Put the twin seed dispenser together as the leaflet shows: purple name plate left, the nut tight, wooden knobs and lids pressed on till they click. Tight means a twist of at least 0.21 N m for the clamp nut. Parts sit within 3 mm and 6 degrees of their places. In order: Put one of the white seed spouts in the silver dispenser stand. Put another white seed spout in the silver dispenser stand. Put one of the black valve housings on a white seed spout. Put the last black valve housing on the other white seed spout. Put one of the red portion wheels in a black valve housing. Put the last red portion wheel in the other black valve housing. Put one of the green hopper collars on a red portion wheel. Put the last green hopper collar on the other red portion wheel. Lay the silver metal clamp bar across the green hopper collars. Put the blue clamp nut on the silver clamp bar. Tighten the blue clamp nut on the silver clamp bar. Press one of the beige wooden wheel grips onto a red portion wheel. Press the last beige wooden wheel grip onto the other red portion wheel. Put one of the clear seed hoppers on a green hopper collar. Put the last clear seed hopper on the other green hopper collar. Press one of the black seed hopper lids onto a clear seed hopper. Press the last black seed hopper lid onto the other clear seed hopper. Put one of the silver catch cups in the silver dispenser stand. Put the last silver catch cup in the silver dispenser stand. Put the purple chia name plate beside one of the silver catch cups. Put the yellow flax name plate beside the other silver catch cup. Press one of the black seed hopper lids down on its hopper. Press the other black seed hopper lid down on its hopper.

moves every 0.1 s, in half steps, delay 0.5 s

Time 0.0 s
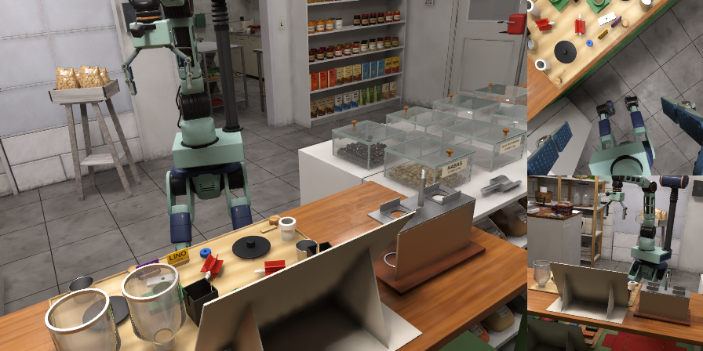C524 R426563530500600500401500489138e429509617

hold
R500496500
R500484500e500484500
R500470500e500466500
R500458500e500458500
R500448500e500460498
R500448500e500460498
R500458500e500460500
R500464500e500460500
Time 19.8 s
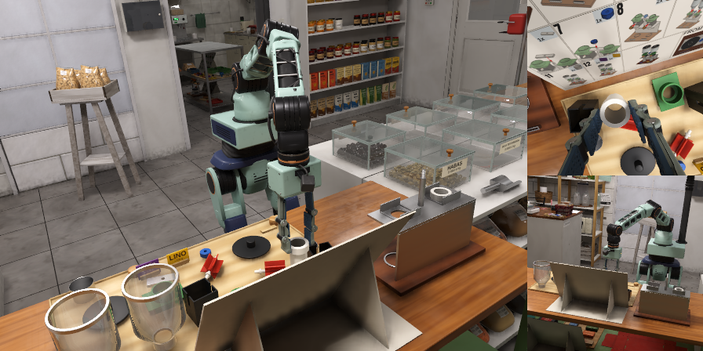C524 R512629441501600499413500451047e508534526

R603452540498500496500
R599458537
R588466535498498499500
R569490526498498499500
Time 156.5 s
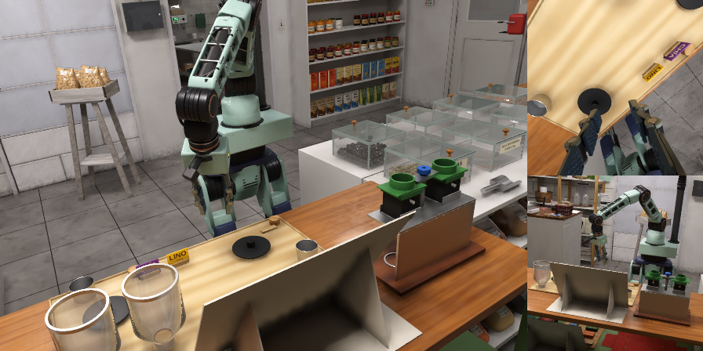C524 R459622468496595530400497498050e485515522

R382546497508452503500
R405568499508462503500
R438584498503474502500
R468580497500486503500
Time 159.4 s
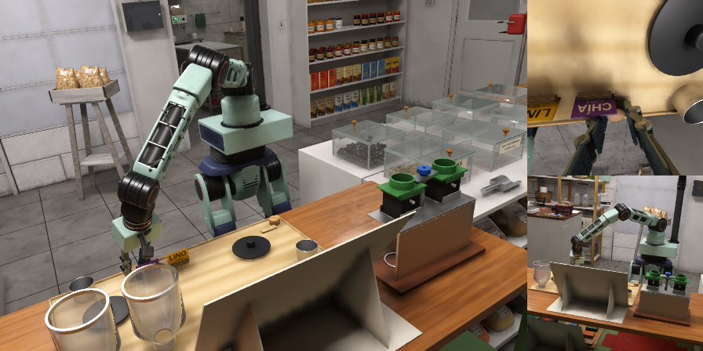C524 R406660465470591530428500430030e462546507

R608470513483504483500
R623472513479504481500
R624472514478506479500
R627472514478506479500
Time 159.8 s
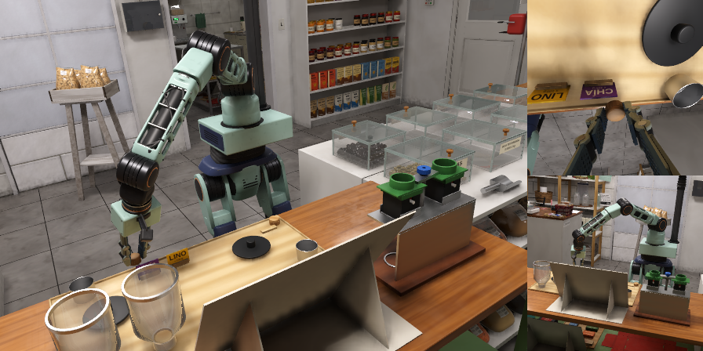C524 R409649466472592528428499430030e464535510

R627474514478504479500
R626474513479504478500
R624474514479504478500
R623476516478504479500
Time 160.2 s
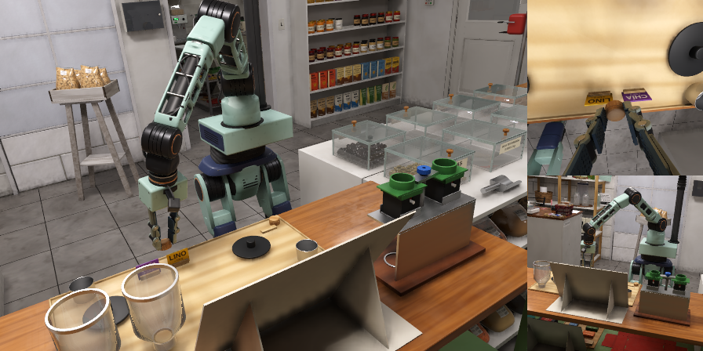C524 R432641468483597515426498433030e472517519

R627476518477506481500
R625476520477506481500
R627478521476504478500
R624480522476502478500
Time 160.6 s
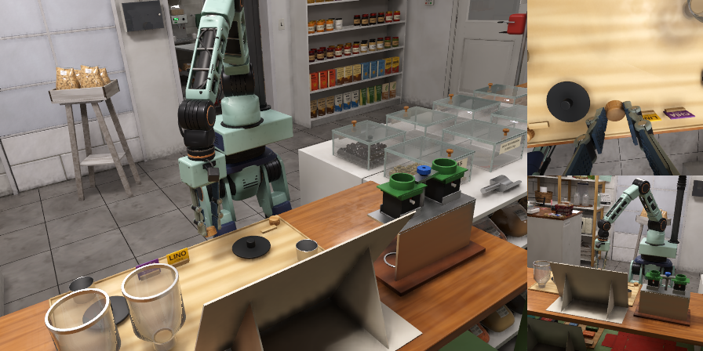C524 R460635472499600498423498436030e476502533

R624480522475504480500
R619484523477504481500
R610486524478504482500
R613484524477504484500e468512475
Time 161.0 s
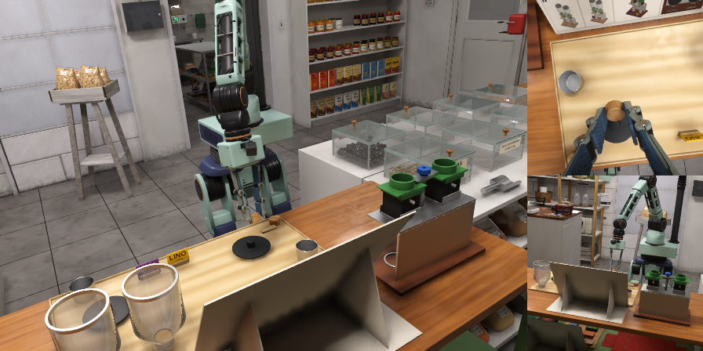C524 R488630476512597480420498440030e479493546

R622484528476504483500e492520463
R626486530474502482500e513530450
R626488530472502480500
R626488533473504479500
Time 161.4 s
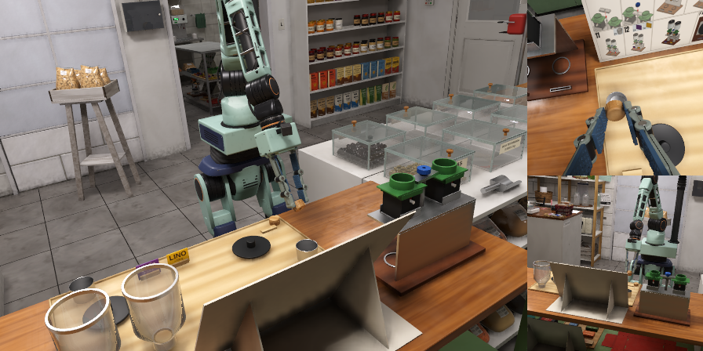C524 R517625483525588460418498443030e473490551

R627490536474504482500
R627490536473504483500e602562449
R622488535473504483500e608568461
R607490529474504484500e602564477
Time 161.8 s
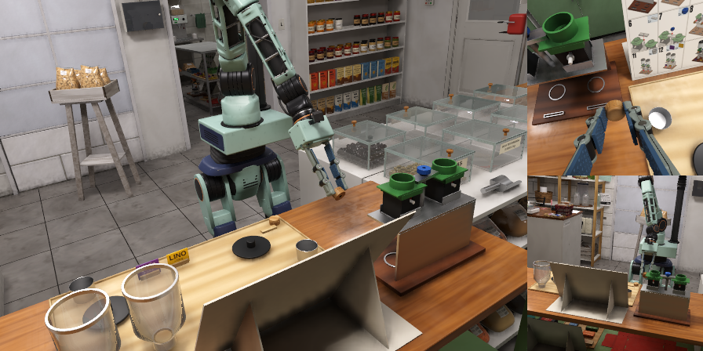C524 R540622488533577445416497446030e474494545

R591492520479504488500e589556489
R566494497487502491500
R545496475493500495500
R524498473
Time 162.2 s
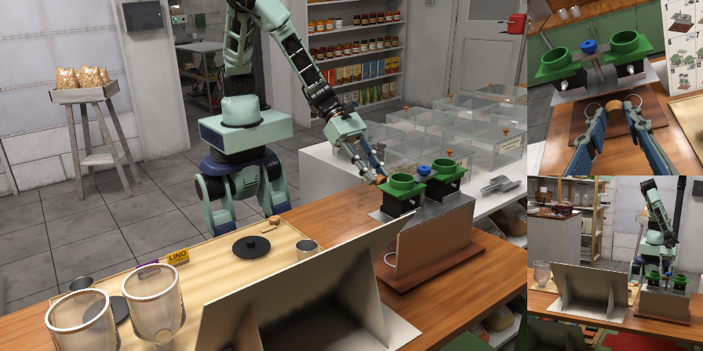C524 R568620496541559430414499449030e492505533

hold
hold
hold
hold
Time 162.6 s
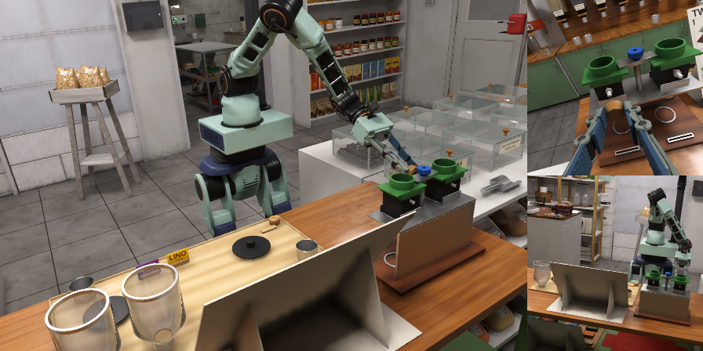C524 R588618500543544421412500452030e511517530

R500500497498500499500
R501498496
R501498496
R502498494
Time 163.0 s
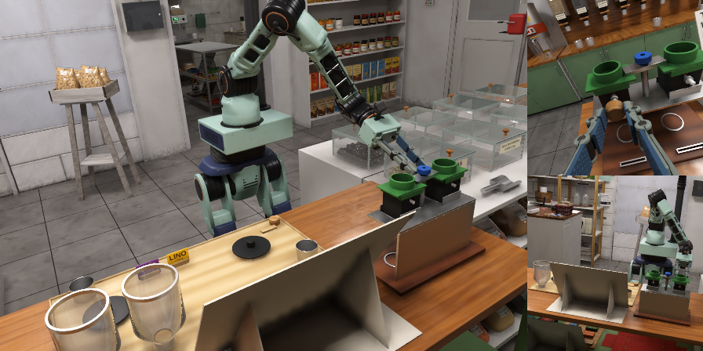C524 R592618497544543421413500452030e512518529

R504500491
R506500492
R503500495
R501500498
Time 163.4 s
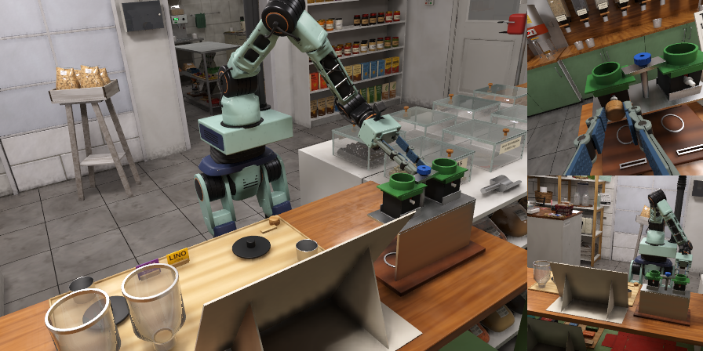C524 R592617496544542421413500452030e512518529

hold
hold
R503500495
R507500490
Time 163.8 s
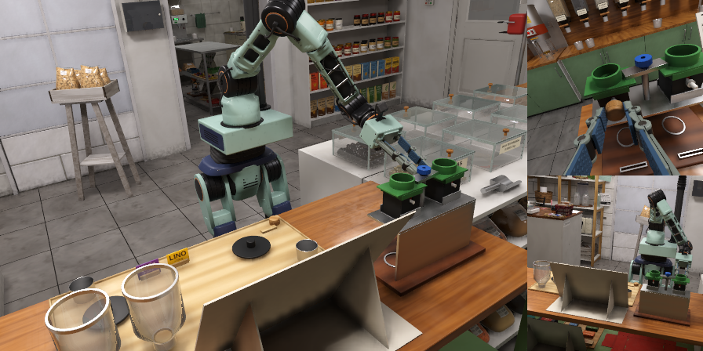C524 R592617494544542421412500452030e512518529

R508500489
R507500490
R507500490498498499500
hold
hold
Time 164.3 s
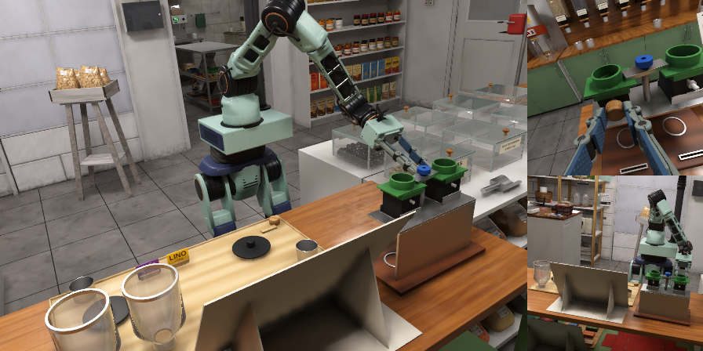C524 R593617493544542421412500452030e512518529

R503500500
R498500506
R497500508
hold
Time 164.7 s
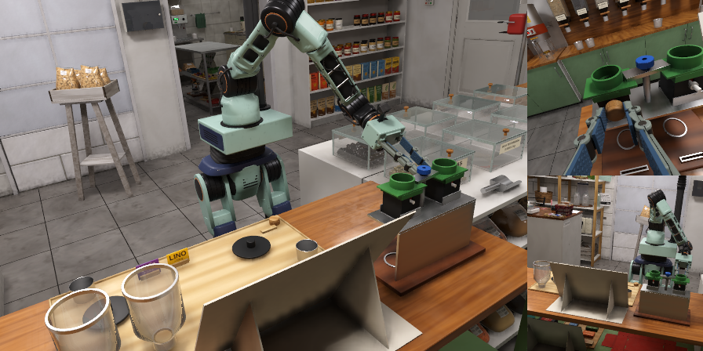C524 R593617493544543421413500451030e512519529

R499500504
Re496502495
hold
hold
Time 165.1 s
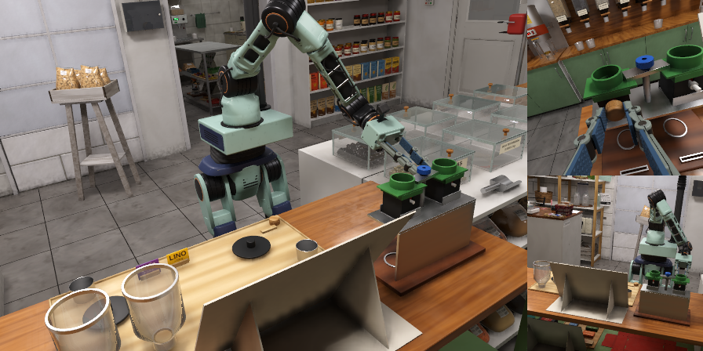C524 R593617493544542421413500451030e512519529

R502500501
R503500500500500500513
hold
hold
hold
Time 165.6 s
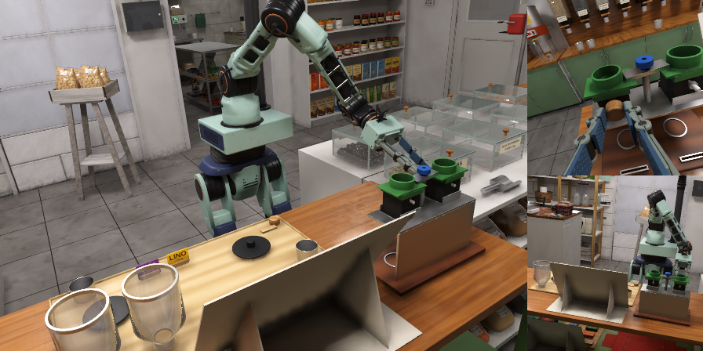C524 R593617493544542421413500451030e511519528

hold
hold
R485500521502500501496
R467502543503498502500
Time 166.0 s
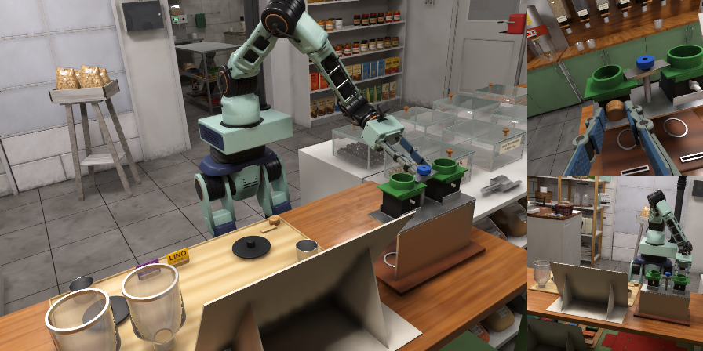C524 R593617493544542421413500451038e512519528

R453508538507490507500
R443518518515480513500e434462500
R423528509523472519500e402450504
R404534511529468525500e384440518
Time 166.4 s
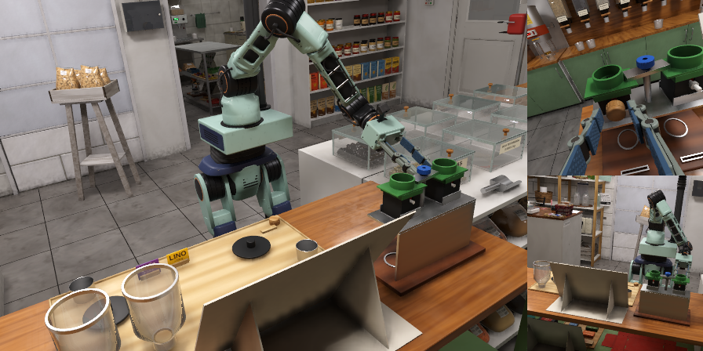C524 R593617494544542421413500451043e511519528

R391538516536470528500e387436535
R387538518542476527500e408440547
R390538518548490526500e442448554
R396536519550504523500e486456558
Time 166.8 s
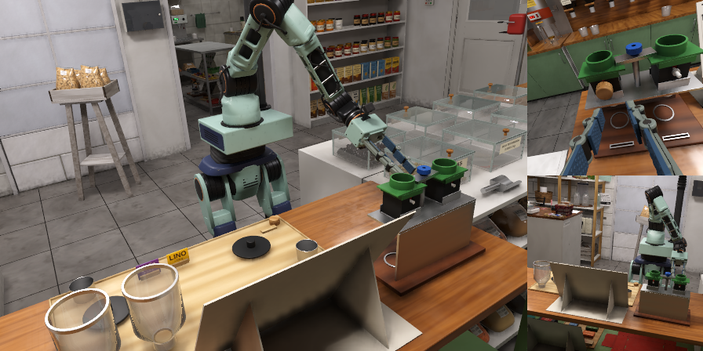C524 R582620501549552430418498442039e504513529

R414528518549516517500
R426520514546524515500
R435518513543530516500
R435516513540534516500
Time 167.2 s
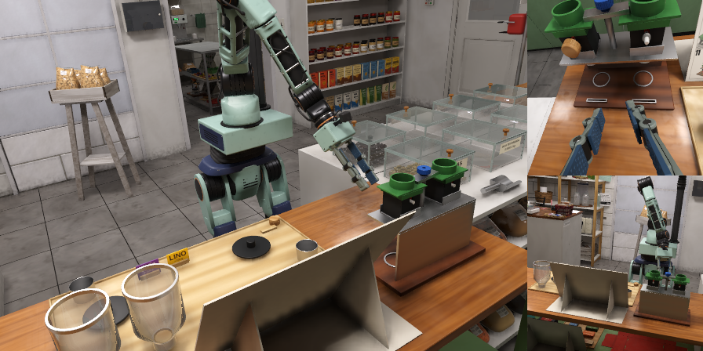C524 R558629504547577457432502427039e481500536

R435516513540534516500e548508505
R432520513542536517500
R433522511542536517500
R438520512540534516500
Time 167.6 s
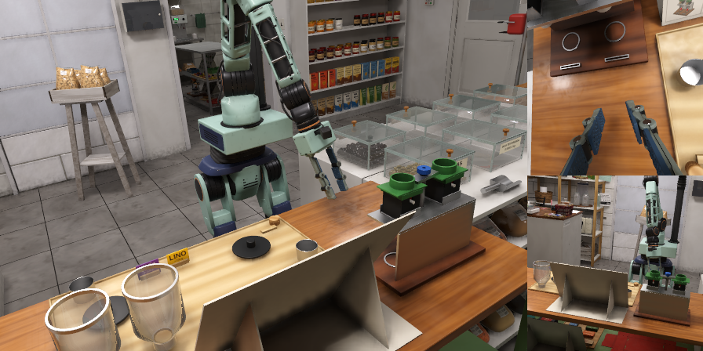C524 R539635508533593484422517440039e484493547

R436520514543536516500
R436518514541534514500
R435518515540534516500
R435520515540534516500
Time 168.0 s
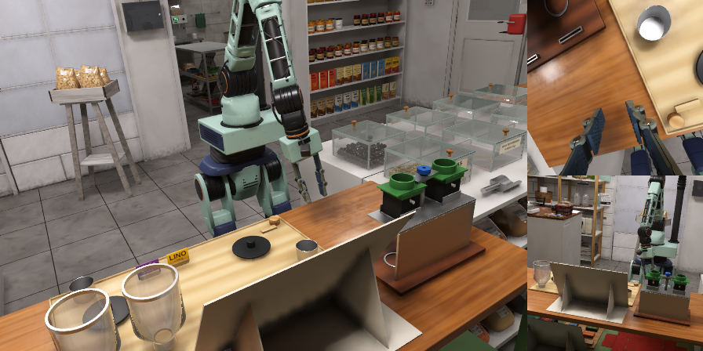C524 R523639511519598510406521473039e496495547

R444522514537530514500
R453522511531526512500
R470530508520518507500
R482542505510508503500
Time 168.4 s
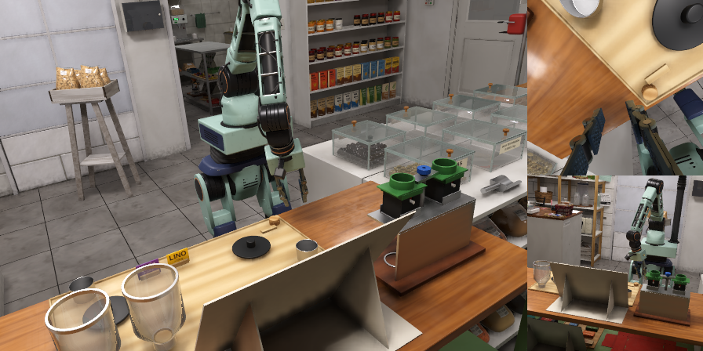C524 R511643514514593533401515501039e498502539

R494532501503502502500
hold
hold
R500500500500500500500
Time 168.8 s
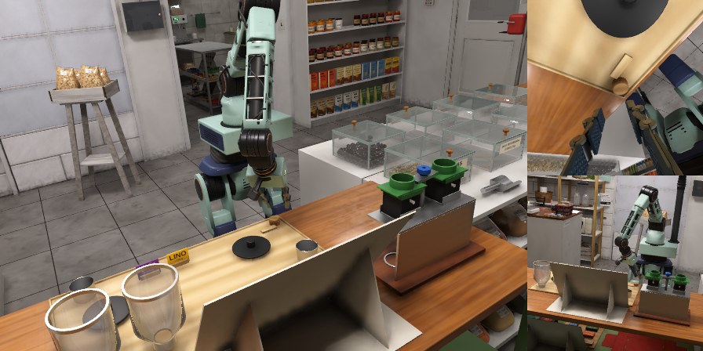C524 R499648517515583553403502525039e497513527

hold
hold
R494514501
R486532502
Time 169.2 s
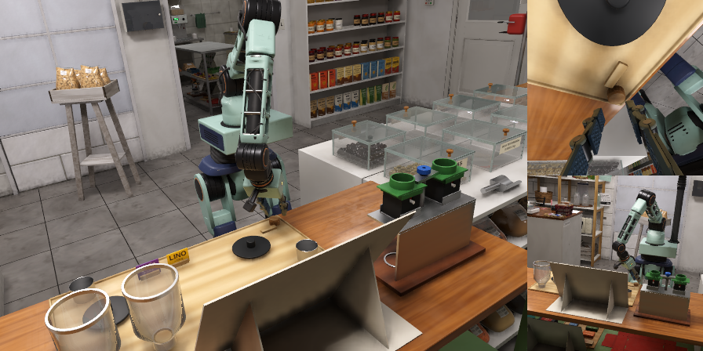C524 R498653517516582555404500527039e497519521

R487540501
R496536499
R500522500
R500508500
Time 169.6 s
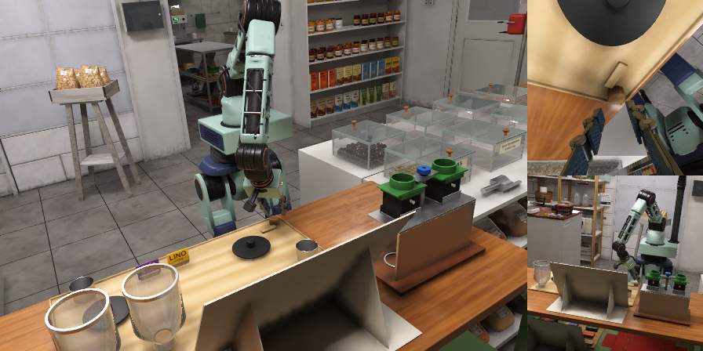C524 R497654517516582555404500527039e497520521

hold
R500502500500500500490
R500502500500500500490
R500502500499500502462
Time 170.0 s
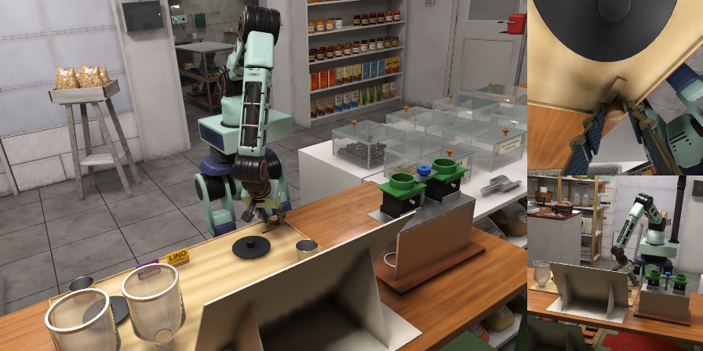C524 R496661517516582556404500527039e496525517

hold
hold
hold
hold
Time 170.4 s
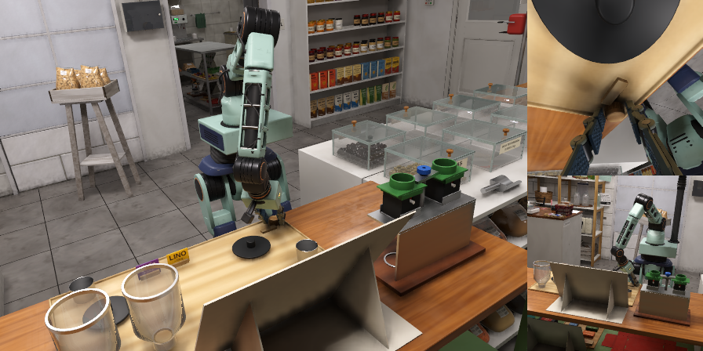C524 R496661517516582556404500527034e496526517

hold
R503474500498500499500
R507450497496498499500
R519450491484492501500
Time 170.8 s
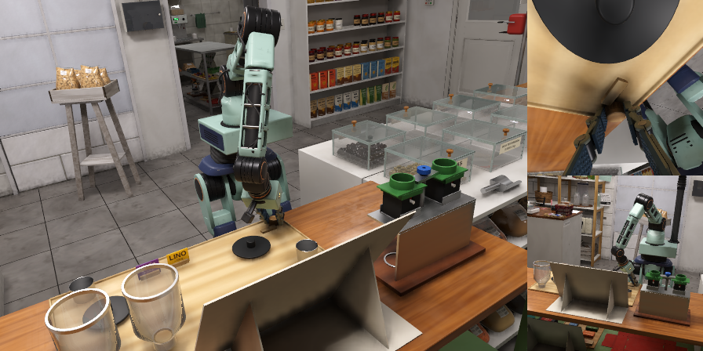C524 R496661517515582555404500527030e496526517

R533464484476488503500
R549466476466484503500
R558464470458480504500
R562462468452478505500
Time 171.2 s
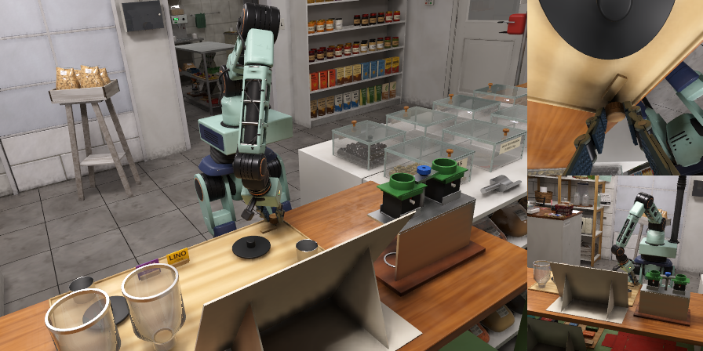C524 R496656517516583554404501527030e496521520

R563462466453478504500
R564460465452478503500
R563460466451478500500
R565460467452478498500
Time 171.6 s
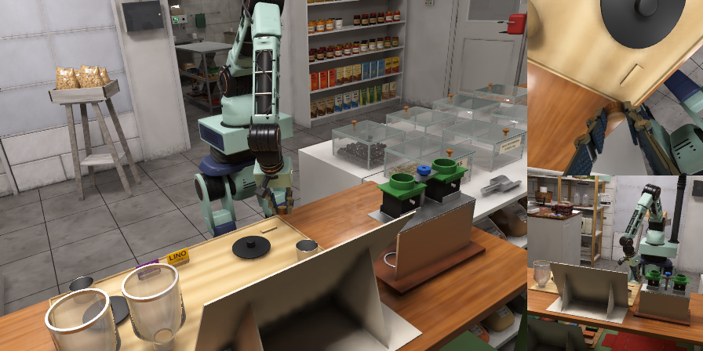C524 R504649513510593537401504517030e500511530

R565462467452478495500
R569460465451478493500
R567460467453478491500
R567458467452478488500
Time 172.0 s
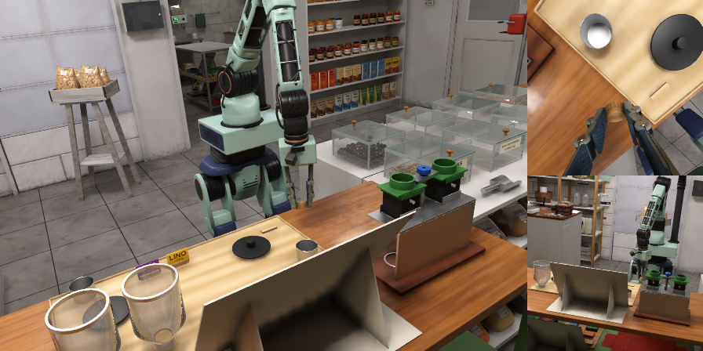C524 R518640505504600501400504498030e506498549

R565460467453478487500
R566458466453476487500
R565460467453478487500
R561464465459480486500
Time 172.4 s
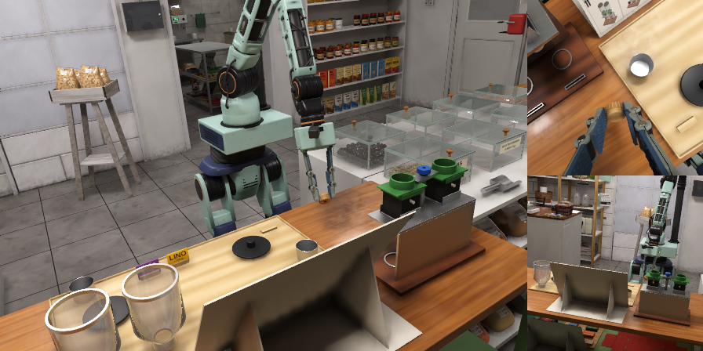C524 R533631498511593466402504480030e508492563

R557470462466484489500
R546482456479490492500
R532492459490494497500
R517496473
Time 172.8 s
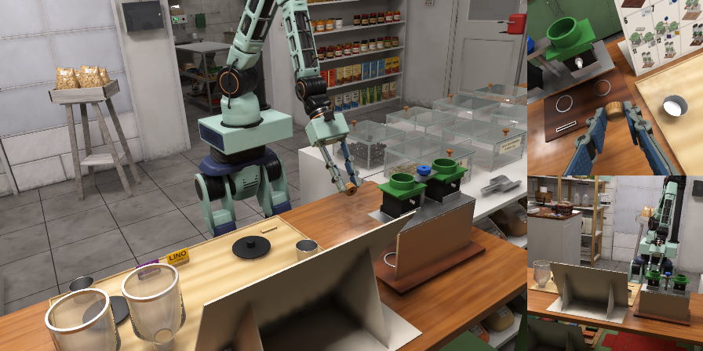C524 R548622491528575439408503461030e510491568

hold
hold
hold
R502502497502500501500
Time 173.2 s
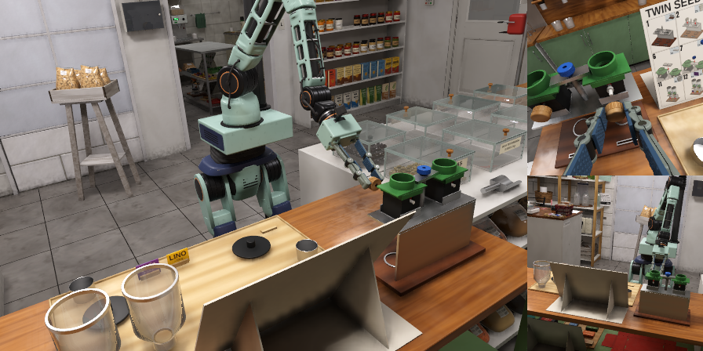C524 R559617482539558429412500452030e517495565

R505502493505500503500
R506502492
R504500491
R503500492
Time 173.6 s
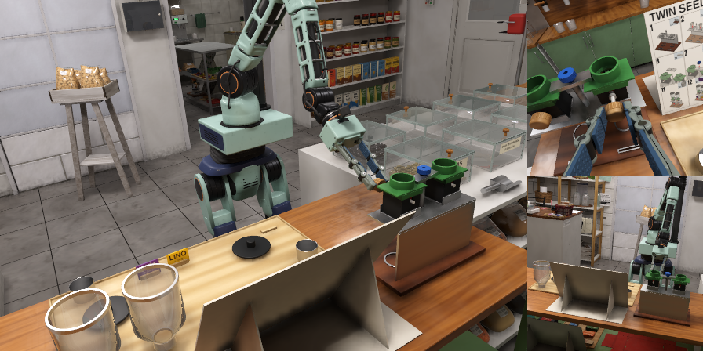C524 R560617480540558429413500451030e518497564

R505500493
R506500492
R504500491
R502500494
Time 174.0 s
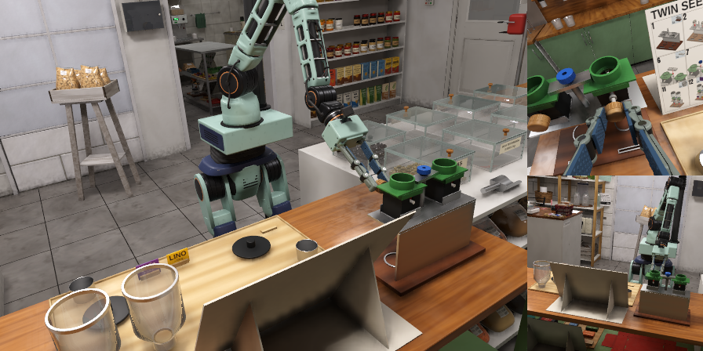C524 R561617479539560430413500451030e518497563

hold
hold
R502502494
R505502489
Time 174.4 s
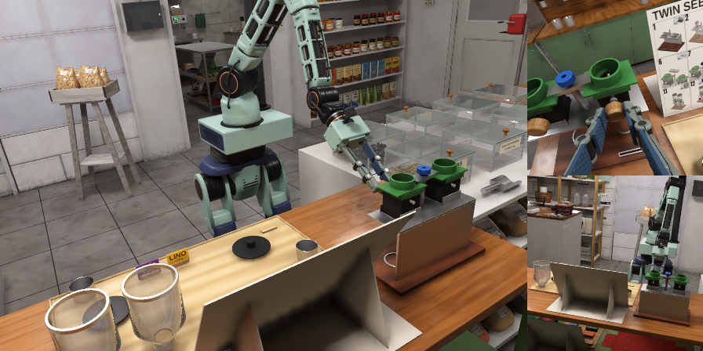C524 R563617477539560430413500451030e518497563

R506500487
R505500489
R504500491
hold
hold
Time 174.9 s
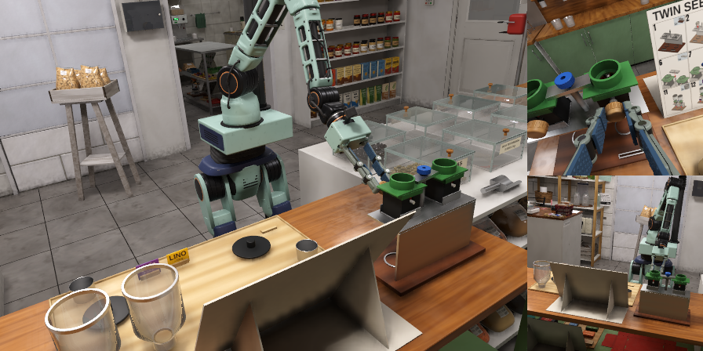C524 R563617476539560430413500451030e518498562

R500500500
R495500507
R494500508
hold
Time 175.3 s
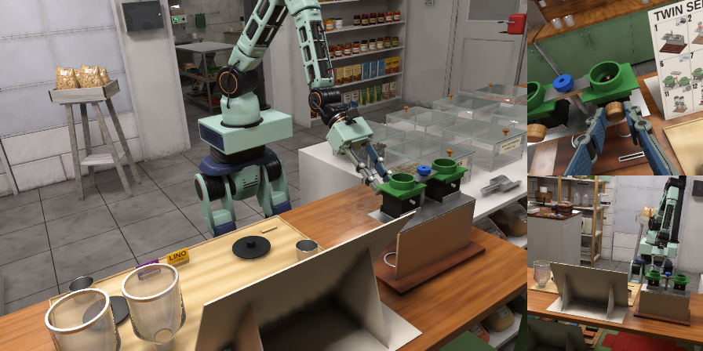C524 R564617474539560430413500451030e519498561

hold
R499502502
R501502498502502501513
hold
hold
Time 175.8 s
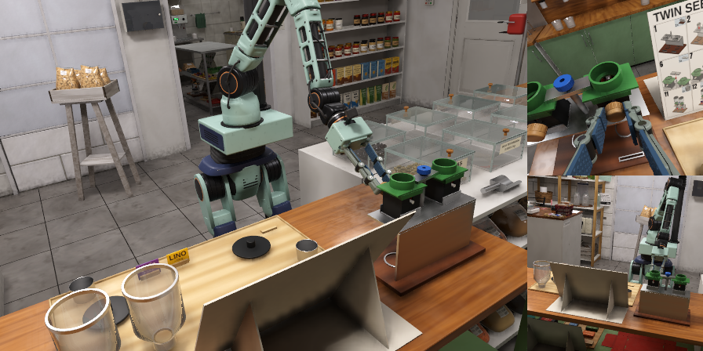C524 R563617475539559430413500451030e518498561

hold
hold
hold
R485498524
R470498545503500500500
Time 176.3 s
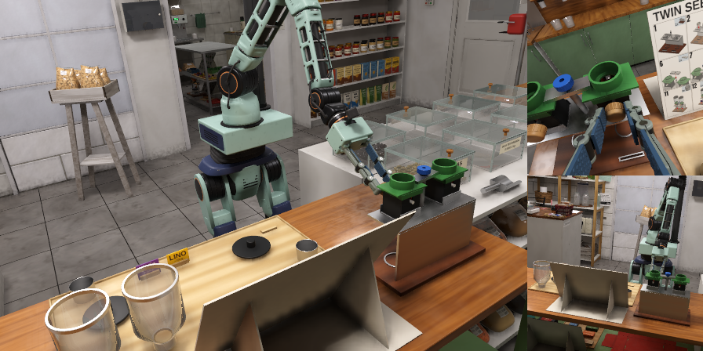C524 R563618475539560430412500452037e519498562

R462492539509500504500
R463484518516498509500
R463476491525498513500
R459470471534500517500
R455464456538500522500
